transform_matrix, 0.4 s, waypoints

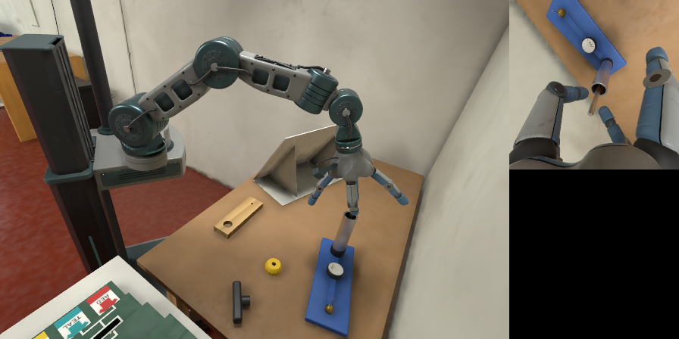R 522 -493 950, 25 -23 -94, 69 73 0, 33, tips 0 -26 157, 112 0 147, 0 26 157, -112 0 147. Base. Camera 34 -854 1372, 38 75 -54, 91 -41 8
matrix: -0.681 0.687 0.252 0.522 0.647 0.726 -0.233 -0.493 -0.343 0.004 -0.939 0.950; gripper: 0.033; thumb: 0.000 -0.026 0.157; index: 0.112 0.000 0.147; middle: 0.000 0.026 0.157; ring: -0.112 0.000 0.147
base: 0.000 0.000 0.000

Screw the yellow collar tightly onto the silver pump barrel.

matrix: -0.681 0.688 0.249 0.522 0.648 0.725 -0.233 -0.493 -0.341 0.003 -0.940 0.956; gripper: 0.040; thumb: 0.000 -0.031 0.157; index: 0.124 0.000 0.139; middle: 0.000 0.030 0.157; ring: -0.124 0.000 0.139
base: 0.000 0.000 0.001
